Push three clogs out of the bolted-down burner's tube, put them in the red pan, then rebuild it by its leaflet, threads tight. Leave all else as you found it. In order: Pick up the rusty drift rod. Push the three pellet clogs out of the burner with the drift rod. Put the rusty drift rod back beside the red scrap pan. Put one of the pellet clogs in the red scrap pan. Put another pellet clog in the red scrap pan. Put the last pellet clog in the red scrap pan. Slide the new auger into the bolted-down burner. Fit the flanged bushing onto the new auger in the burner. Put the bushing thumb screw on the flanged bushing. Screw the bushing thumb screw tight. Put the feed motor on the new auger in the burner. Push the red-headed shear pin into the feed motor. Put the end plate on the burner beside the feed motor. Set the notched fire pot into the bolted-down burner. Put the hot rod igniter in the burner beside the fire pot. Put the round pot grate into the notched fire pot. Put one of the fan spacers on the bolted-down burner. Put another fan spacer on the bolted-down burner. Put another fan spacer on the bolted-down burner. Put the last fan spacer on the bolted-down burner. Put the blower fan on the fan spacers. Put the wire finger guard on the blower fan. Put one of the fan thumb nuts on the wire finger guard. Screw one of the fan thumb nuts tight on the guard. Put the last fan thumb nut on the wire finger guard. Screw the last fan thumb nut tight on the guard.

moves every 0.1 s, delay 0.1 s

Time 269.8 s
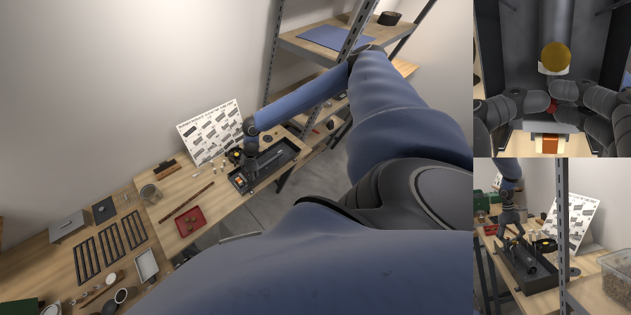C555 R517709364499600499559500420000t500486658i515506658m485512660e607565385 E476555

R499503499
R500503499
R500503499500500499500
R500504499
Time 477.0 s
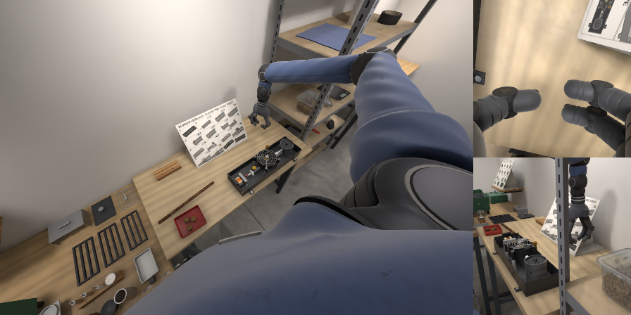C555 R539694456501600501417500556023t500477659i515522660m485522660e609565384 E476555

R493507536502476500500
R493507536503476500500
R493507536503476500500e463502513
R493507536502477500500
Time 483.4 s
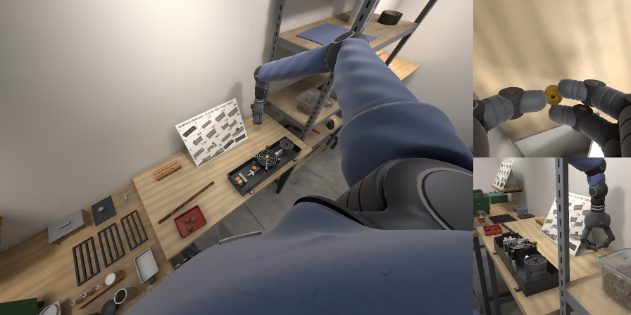C555 R536701468495600500529501404006t500483658i515515660m485507659e595556390 E476555

R503487462499463500500e520492493
R504488459499463500500
R503488457499464500500e519490493
R503488454499464499500
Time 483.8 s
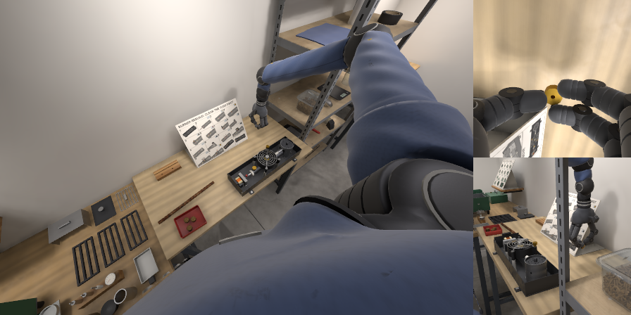C555 R538696451497600498574501433005t500483659i515515660m485507659e606550386 E476555

R504487451499463499500e523494491
R503488449499463500500e527501488
R504489447499464500500e527502487
R504488445499464500500e524500487
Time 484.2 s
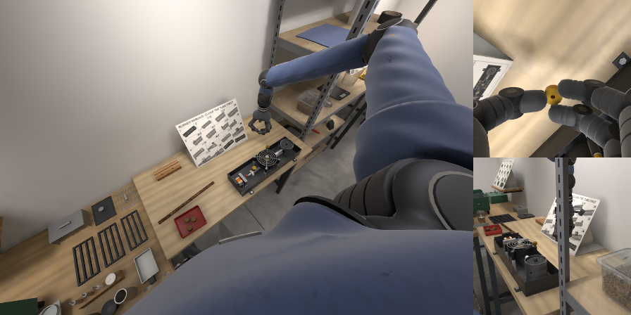C555 R539692431499600497598500482005t500483659i515515660m485507659e618548380 E476555

R504488444499464499500e525504487
R503489443499465499500t500506497i500491495m500500501e523504487
R503490442498467500500
R504490443498468500500
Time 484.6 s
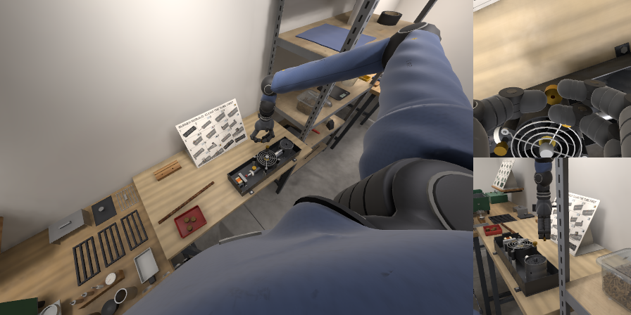C555 R541688410502600497596499529005t500483659i515515660m485507659e626548376 E476555

R504490442499469499500
R504490443499469499500e511497492
R503490443499469499500e510496493
R503493446499471500500e509500493
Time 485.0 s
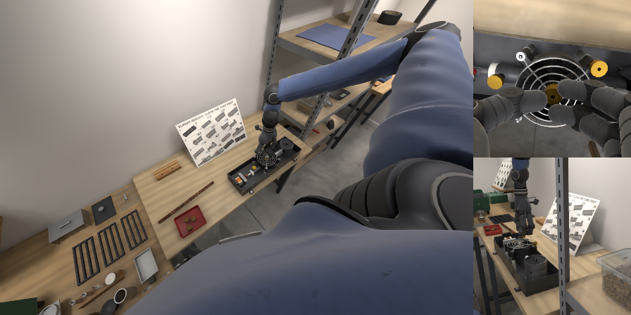C555 R543683383504600498568499574005t500483659i515515660m485507659e633546371 E476555

R503497452499475500500e507503495
R502508469499484500500e502507499
R500515488499494500500
R500513497i500492495m500502501
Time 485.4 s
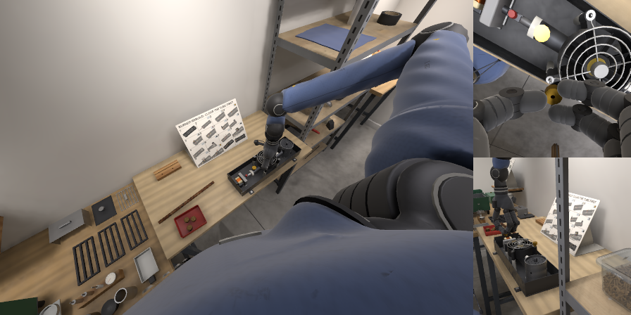C555 R544685367505600499542499591005t500483659i515515660m485507659e633548371 E476555

Rt500505498i500493496m500502502
hold
Rt500504498
hold
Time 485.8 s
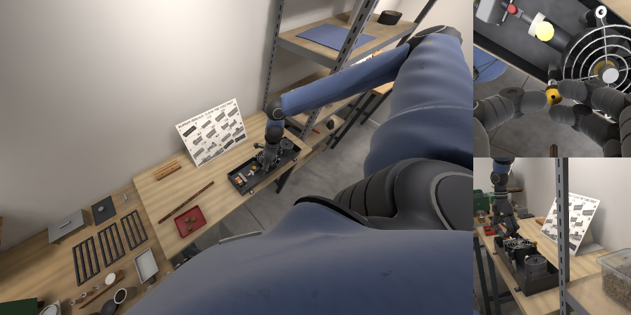C555 R544687367505600499542499591005t500483659i515515660m485507660e634549371 E476555

hold
R498499500
R498499501
hold
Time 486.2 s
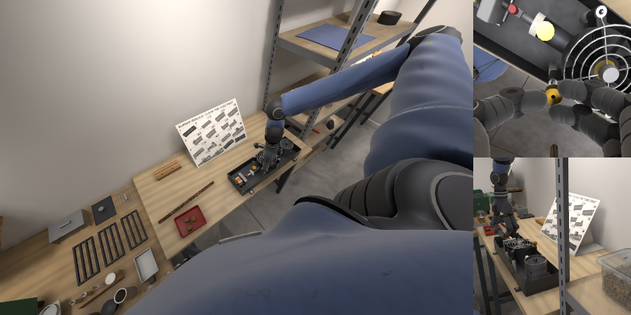C555 R544687367505600499542499591005t500483659i515515660m485507660e633549371 E476555

hold
hold
R500499498495500498500
R500500498491500497500
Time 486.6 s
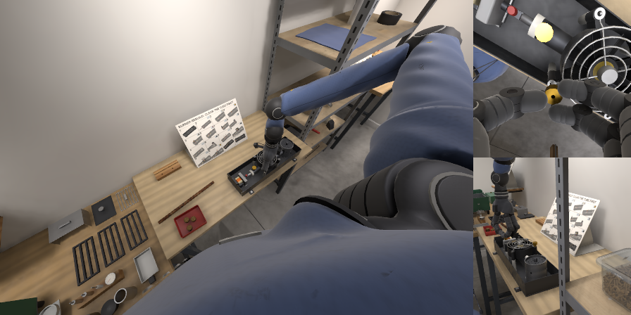C555 R544687367505600496542502591005t500483659i515515660m485507660e632549372 E476555

hold
R499499499498500499500
hold
hold
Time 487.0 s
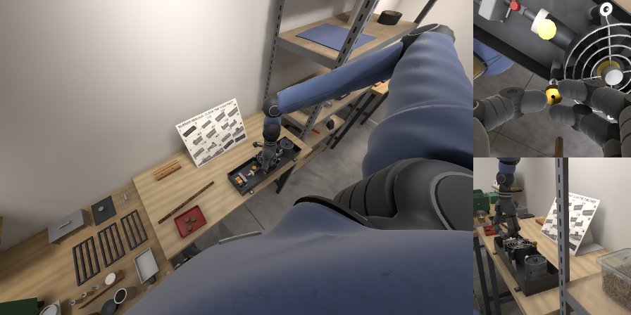C555 R544688367507599490542506590005t500483659i515515660m485507660e630548373 E476555

hold
R499499499
R499501499
R499503499
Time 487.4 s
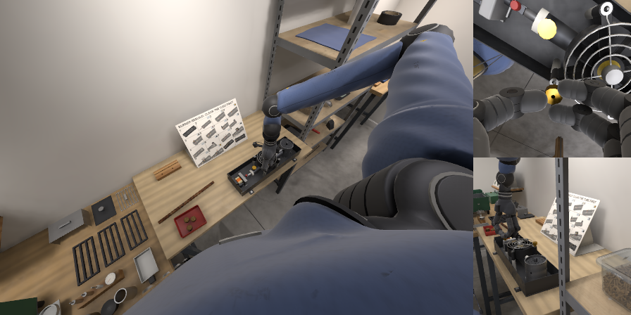C555 R544688367507599490542506590005t500483659i515515660m485507660e630549373 E476555

R499504498
R500503498
R500503499
R499503499500500500500
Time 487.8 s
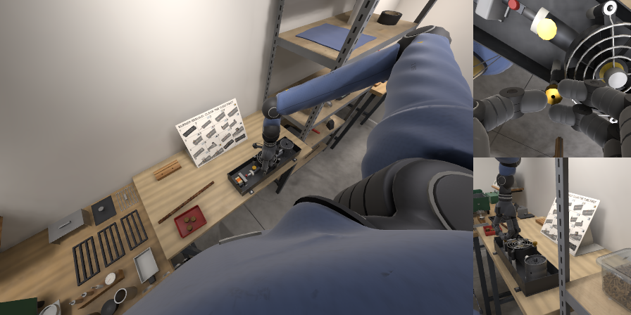C555 R544690367507599490542506590005t500483659i515515660m485507660e630550374 E476555

R499503499
R500503499
R499498499t500505497i500491495m500501500
Ri500492496m500501501
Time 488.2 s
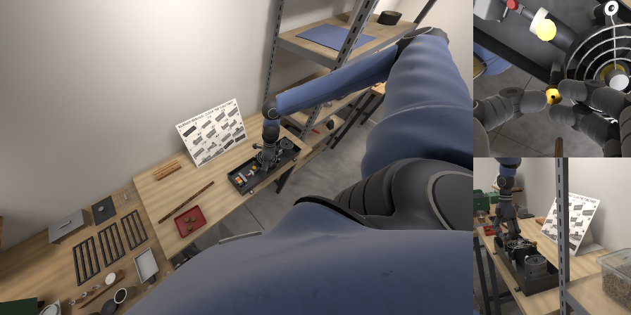C555 R544691367508599490542506590005t500483659i515515660m485507660e629550374 E476555

Ri500491495
Ri500492495
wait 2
Rt500503498i500495497
Rt500501500i500499500m500501500
Rt500499500i500501500
R500499499t500497500i500503500m500503500
Rt500495500i500504500m500505500
Rt500493500i500507500m500510500
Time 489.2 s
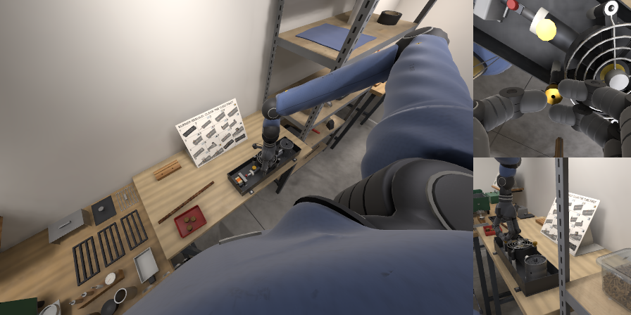C555 R544691367507599490542506590008t500482659i515517660m485508660e629550374 E476555

R499498498i500506500m500513500
Ri500504500m500513500
Rm500508501
hold
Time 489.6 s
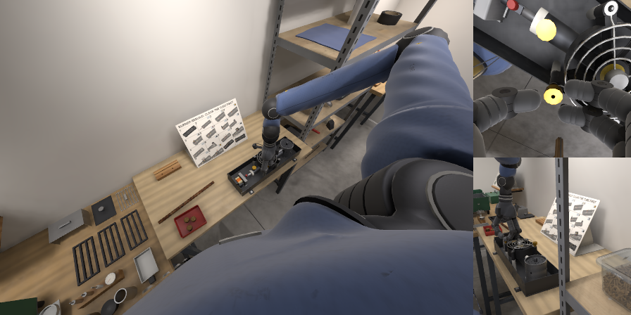C555 R544691367507599490542506590024t500476659i515523660m485521660e629550374 E476555

Rm500500501
Rm500499500
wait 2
R499502498506500504500e521511486
R499503498511499508500e535520473
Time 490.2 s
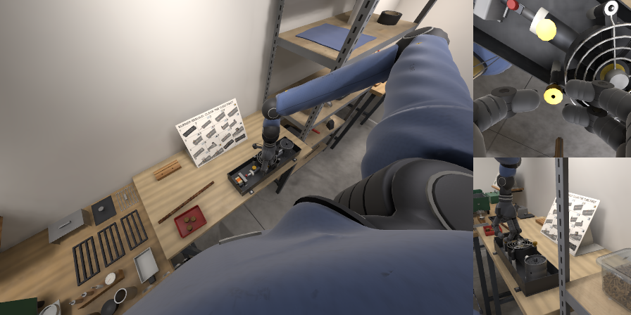C555 R544692367505600493542504591025t500475659i515523660m485522660e632552372 E476555

R501502497509499506500
hold
hold
hold
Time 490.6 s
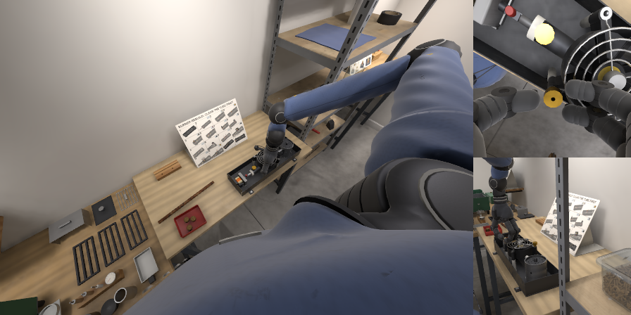C555 R543692368500600501541499591025t500475659i515523660m485522660e637555368 E476555

Rt500504500i500495500m500495500
Rt500505500
Rt500505500i500495500m500495500
Rt500504500i500494500m500495500
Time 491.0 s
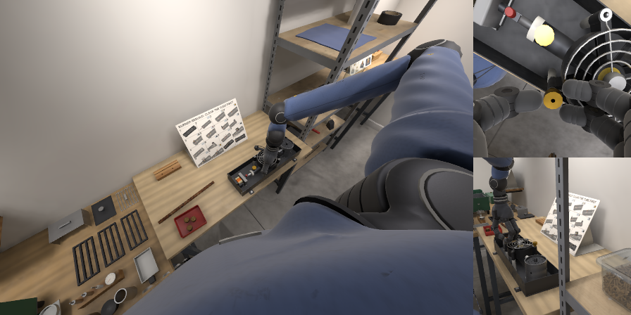C555 R544692367500600501541499591016t500480659i515519660m485518660e638555367 E476555

Rt500503500i500495500m500495500
Rt500498500i500495500m500495500
Ri500494500m500495500
Rm500500499
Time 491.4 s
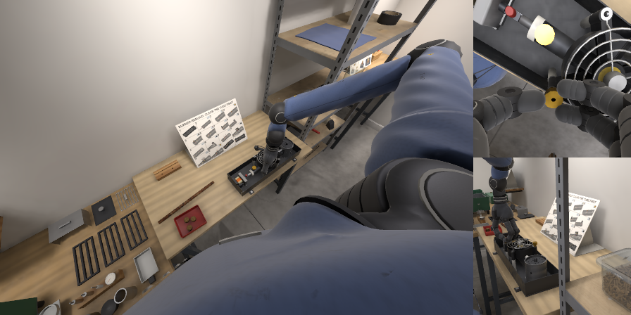C555 R544692368500600501541499591011t500480659i515514661m485514661e638555367 E476555

Rt500501499i500499499m500499499
Rt500505498i500498498m500497498
Rt500509496i500495496m500494497
Rt500507497i500495497
Rt500506497i500494497m500493497
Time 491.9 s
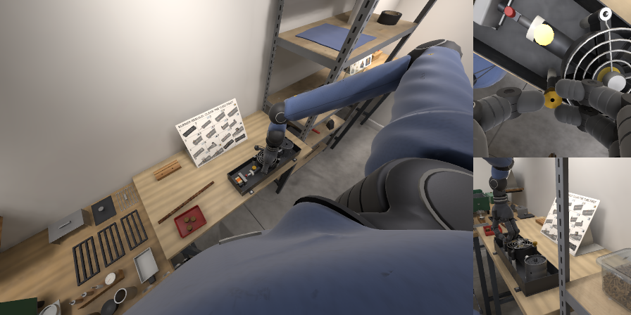C555 R544692368500600501541499591009t500482658i515513661m485514660e638555367 E476555

Rt500507497i500493496m500492496
Rt500508496
hold
Rt500507496i500492495
R499498498500504500500
R499498498500520500500
R499498498500538501500
R499498498500547501500e506502495
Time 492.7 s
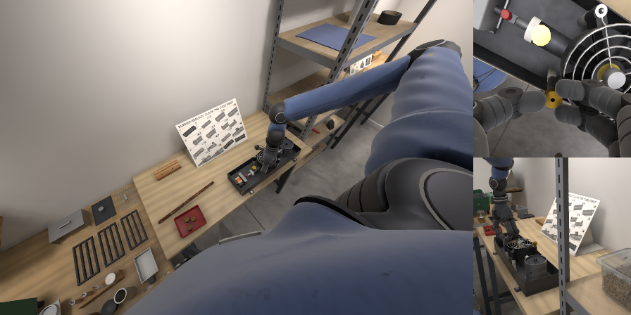C555 R543692367500600501558499581009t500482658i515513661m485514660e639556367 E476555

R499498498500549500500
R499499498500549500500
R499499498500549500500e504503497
R499498498500548500500
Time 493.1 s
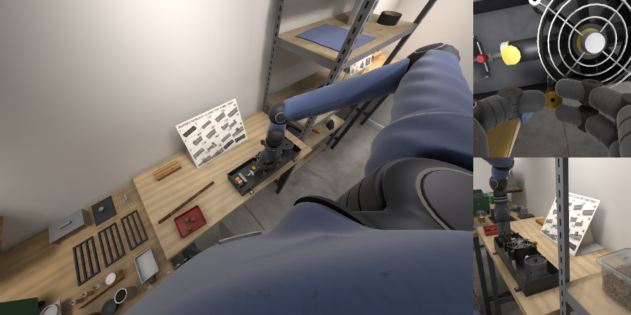C555 R544693368500600501597500523009t500482658i515513660m485514660e639557366 E476555

R499498498500548500500
R499499498501549501500e505503495
R499499498501549501500
R499498498500549500500
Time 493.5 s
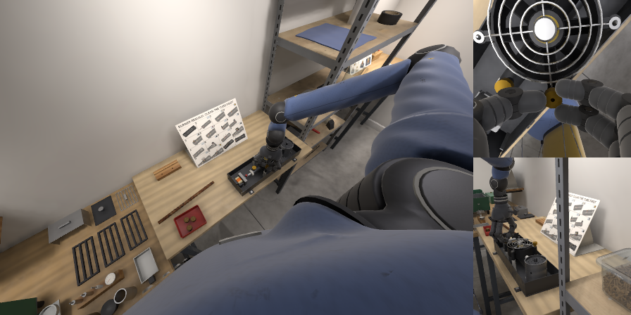C555 R544692368500600501589501453009t500482658i515512660m485514660e640558365 E476555

R499498498500549500500e503503497
R499499498500549500500
R499499498500549500500t500507497m500491496e505501497
R499498498500549500500
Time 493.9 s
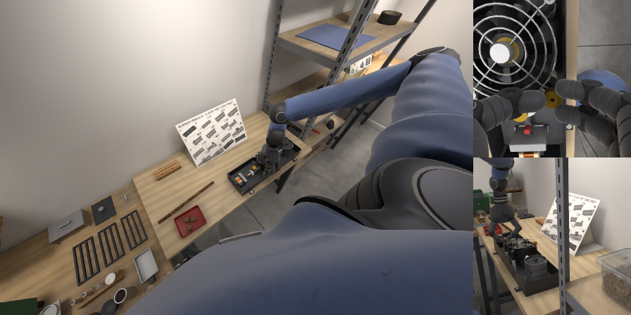C555 R544692368500600500544500410009t500482658i515512660m485514660e640559365 E476555

R499498498501549500500
R499499498501549500500e504502497
R499499499500548500500
R499499499500548500500
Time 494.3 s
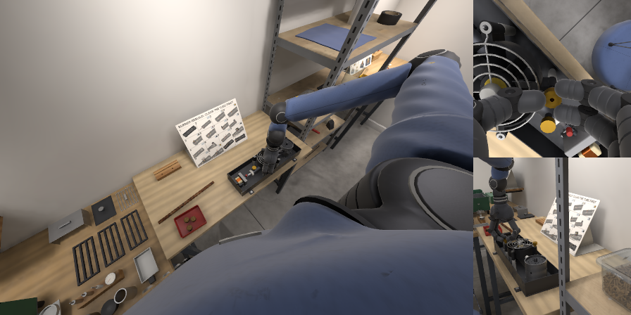C555 R544692368500600501465501406008t500482658i515512660m485513660e641560365 E476555

R499499498500548500500e504502497
R499499498500548500500
R499499498500548500500
R500499498500548500500e503501497
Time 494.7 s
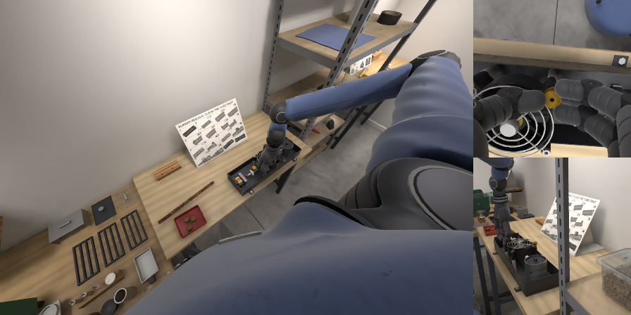C555 R544692368500600500412500453008t500482658i515512660m485513660e642561364 E476555

R500499498500548500500
R500499498500548500500
R500499498500548500500
R500499498500548500500e500501498
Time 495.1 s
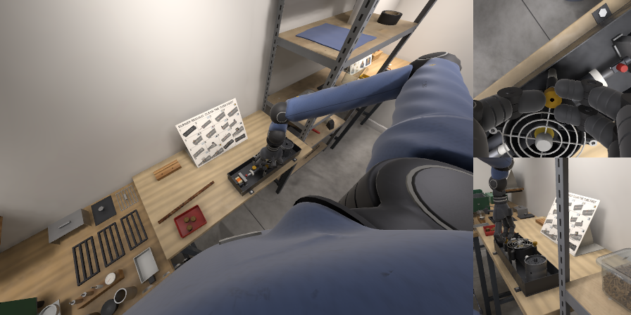C555 R544692368499600501402499522008t500482658i515512660m485513660e642562363 E476555

R500499498500548500500i500493496m500491494
R499499498500548500500
R500499497500548500500e502501498
R500499497500548500500
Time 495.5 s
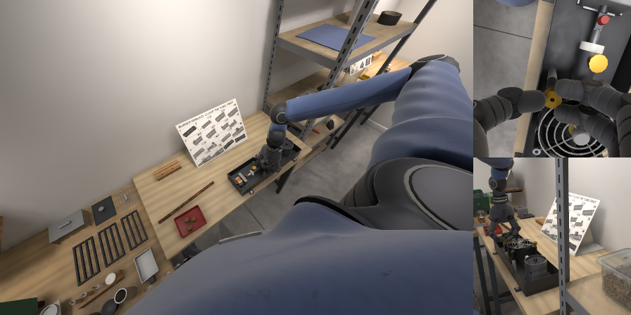C555 R544693368500600501441499581009t500482658i515512660m485513660e642563363 E476555

R499499498500547500500
R499499498500532500500
R500499497500513500500
hold
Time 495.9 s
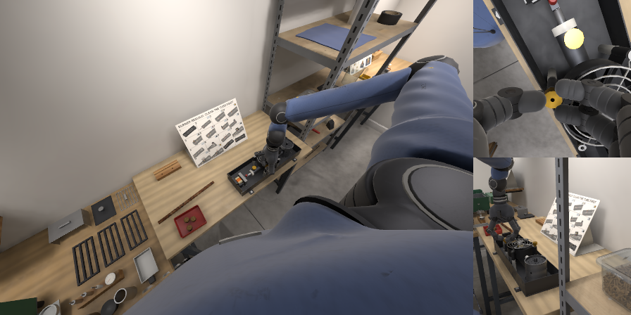C555 R544692367500600501493499600009t500482658i515512660m485514660e642563363 E476555

hold
R499498499500500500500
hold
hold
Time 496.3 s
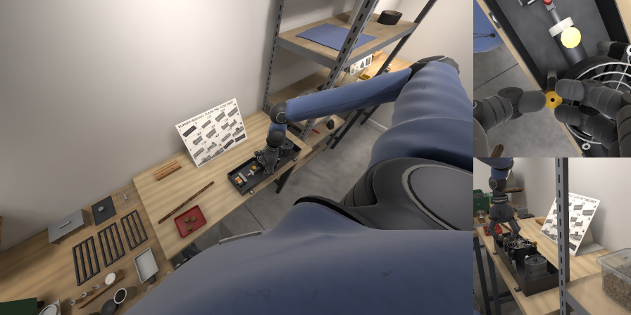C555 R544692368500600501494499600008t500482658i515512660m485514660e642563363 E476555

hold
Rt500505498i500495497m500493496
Rt500501499i500498499m500498499
Rt500499500i500501500m500501500
Rt500498500i500503500m500503500
Rt500497500i500504500m500504500
Rt500495500i500506500m500506500
Rt500494500i500508500m500507500
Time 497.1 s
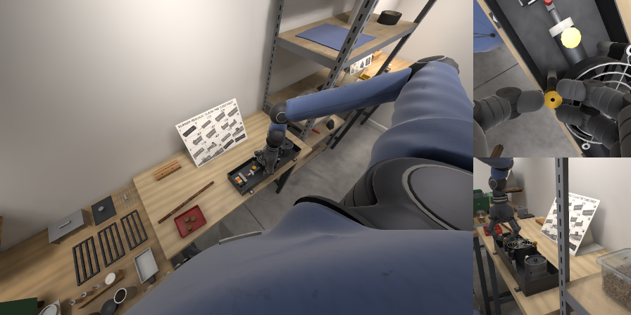C555 R544692368500600501493499600014t500479658i515515660m485517660e642563363 E476555

R500499498t500497500
hold
hold
R499499499500495500500
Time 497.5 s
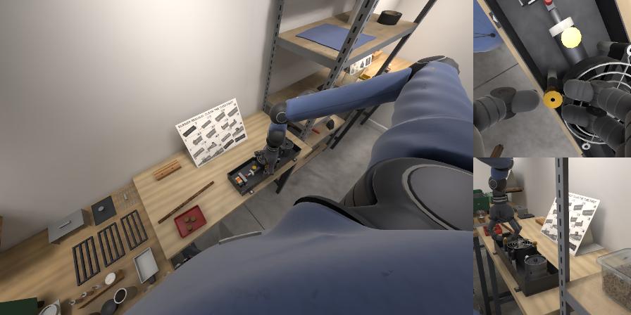C555 R544692367500600501493499600025t500475658i515522660m485522660e642563363 E476555

R499499499500478499500
R500499498500462499500t500501500
R500499498500454500500e503496498
R500499498500452500500
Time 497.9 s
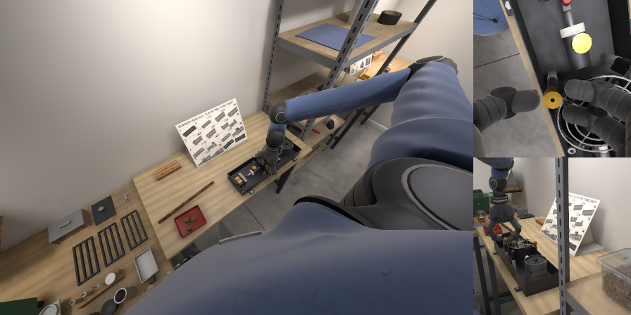C555 R544692367500600501464499593025t500475658i515522661m485523661e642564363 E476555

R500498499500452500500
R500498499500452499500
R500499499500451499500e502497500
R499499499500451500500
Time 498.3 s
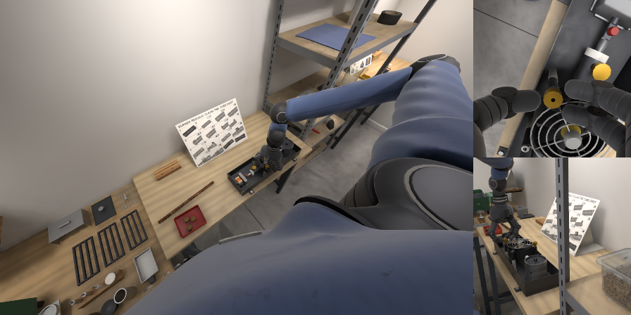C555 R544692367500600501408500538024t500476658i515522661m485523661e642562364 E476555

R499498499500451500500
R499499499500452500500e502497499
R499499499500452500500
R499498499500451500500
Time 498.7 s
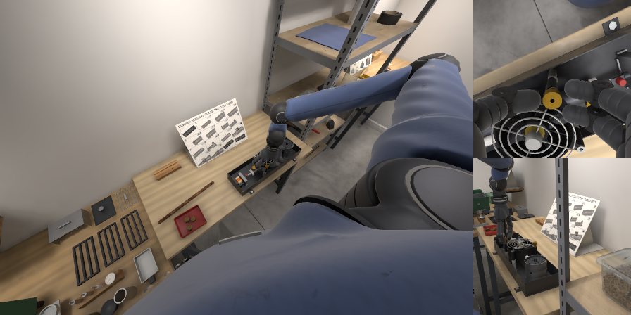C555 R544692368500600500405500468024t500476658i515522661m485523661e641561364 E476555

R499498499501451500500e501496499
R499499499501451500500
R499498499500452499500
R499499498500451499500
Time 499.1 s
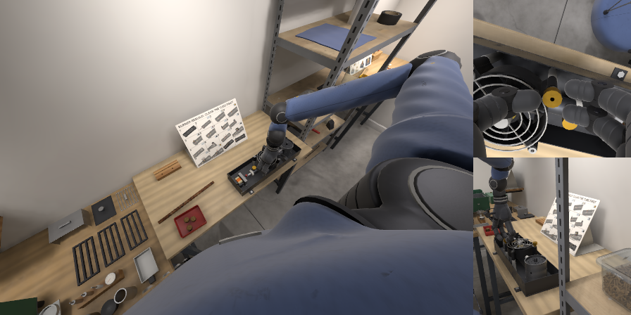C555 R544693368499600501444500417024t500476658i515522661m485523661e641560364 E476555

R499499499500451500500e501498499
R499499498500451500500
R499498498500452500500
R499498498500452500500e502497499
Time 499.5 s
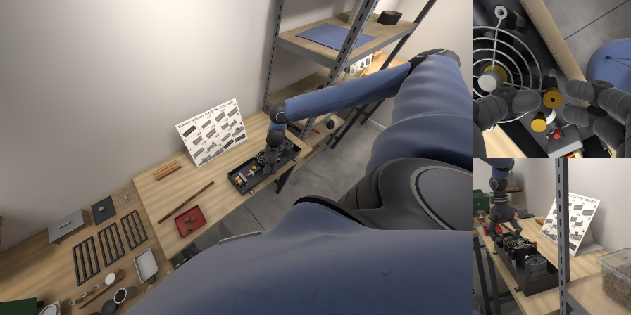C555 R544692368500600500522500402024t500476658i515522661m485523661e640560365 E476555

R499498499501451500500
R499498499501451500500
R499499498500452500500e500498499
R499499498500452500500
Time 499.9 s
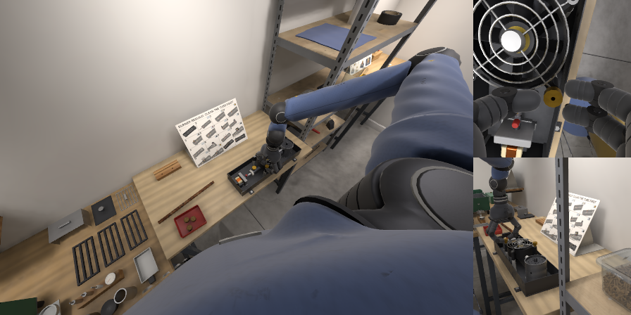C555 R543692368500600501581501441024t500476658i515522661m485523661e640559366 E476555

R499498498500451500500
R500499498500451500500e501496499
R500499498500451500500
R499498499501452500500
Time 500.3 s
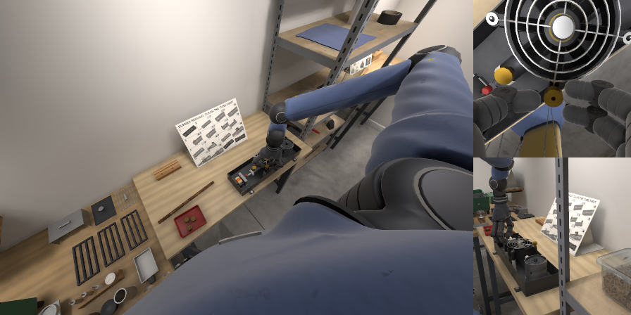C555 R543692368500600500599500511024t500476658i515522661m485523661e639557366 E476555

R500498498500452500500
R500499498500451499500e502498500
R500499498500451499500
R499499498500453500500e502497499
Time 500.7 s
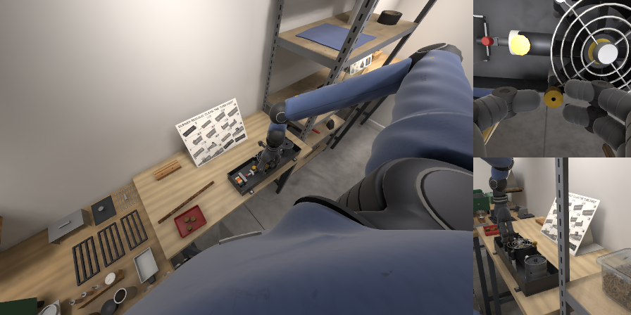C555 R543692367500600501567500574024t500476658i515522661m485523661e639557367 E476555

R500499499500468500500
R500498499
R499498499500498500500
hold
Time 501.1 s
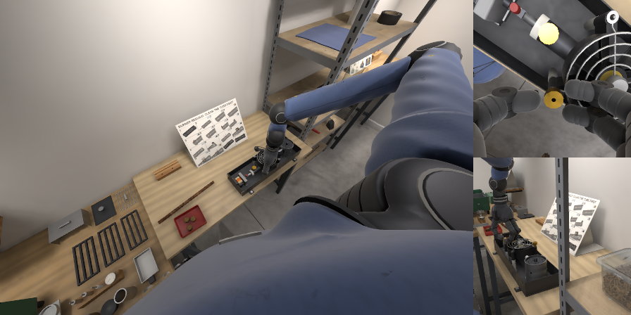C555 R544692367500600500535500594024t500476658i515522661m485523661e639556367 E476555

hold
Rt500502501i500497500m500497500
Rt500505501i500494500m500494500
hold
Rt500504500i500494500m500494500
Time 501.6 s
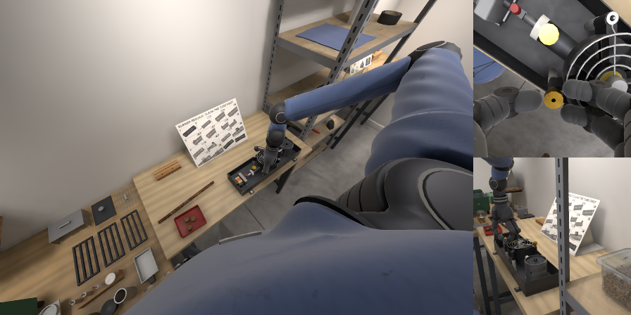C555 R543692367500600500535500594016t500480659i515518661m485518661e639556367 E476555

Rt500499499i500494499m500494499
Ri500494499m500494499
Rt500500499i500499499m500499499
Rt500504498i500498498m500497498
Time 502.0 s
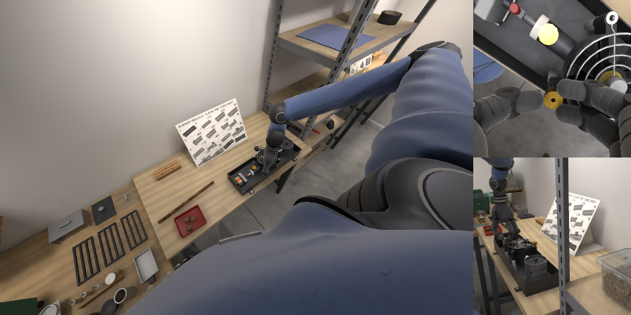C555 R544692368500600500535500594013t500479659i515514660m485515661e639556367 E476555

Rt500508497i500496497m500495497
Rt500509495i500493496m500493496
R500498498501501500500t500508496i500494497
R500498498501516500500t500508496i500493497m500491496
R499498499500536500500e502501498
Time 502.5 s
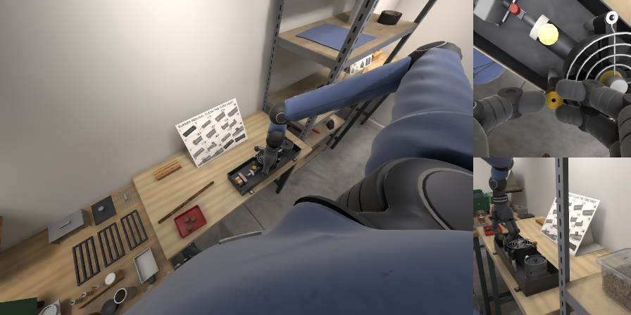C555 R544692367500600501544499590009t500482658i515513659m485515660e639556367 E476555

R499498499500547500500
R499498499500549500500
R500498498500549501500t500508496i500493497m500490495e505501495
R500498498500549501500
